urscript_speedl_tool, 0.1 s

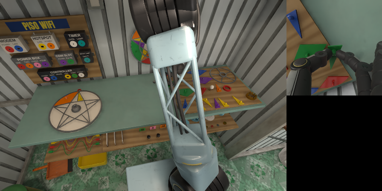R 186 616 659, 0 100 -1, -92 1 40, 6, tips 0 -16 175, 30 106 172, 0 13 177, -30 106 172. Base. Camera 724, 0 75 66, 100 0 0

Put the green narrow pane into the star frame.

speedl(in_tool([0.140, 0.208, 0.000, -0.03, 0.01, 0.25]), a=5)
rq_move(255)
set_thumb([0.000, 0.000, 0.000])
set_index([0.000, 0.000, 0.000])
set_middle([0.000, 0.000, 0.000])
set_ring([0.000, 0.000, 0.000])
set_base([0.000, 0.000, 0.00])
